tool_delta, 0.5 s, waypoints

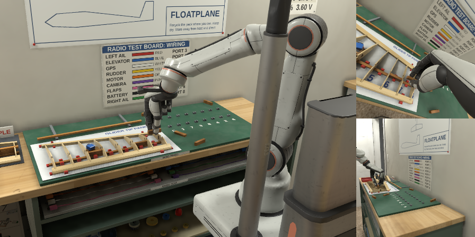R -67 583 1253, 0 100 2, -39 -2 92, 6, tips 21 52 177, 34 78 179, 9 81 178, -14 59 84, -31 58 76. Camera 669, 2 40 92, 100 -4 0

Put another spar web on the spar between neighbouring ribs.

R505498508501501500494t502506498i499496499m500497499r500500500l501500501
